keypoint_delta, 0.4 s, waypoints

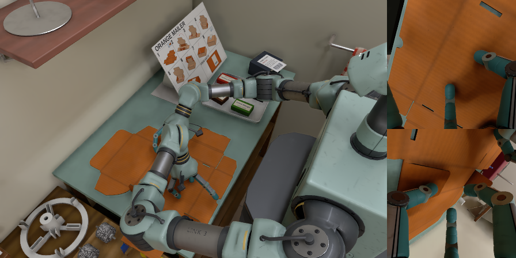R -110 882 633, -41 61 -67, -32 -79 -52, 45, tips 0 -33 148, 26 15 147, -26 15 147. L -17 912 498, 19 96 -19, -87 7 -49, 108, tips 0 46 146, 88 -51 135, -32 -22 143. Base. Camera 933, 0 76 64, 100 1 0

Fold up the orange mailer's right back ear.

R507476514502504503499497498t500499500i500500500m500500500 L499513499498500495510498499t500501501i500500500m491498503 B500500500
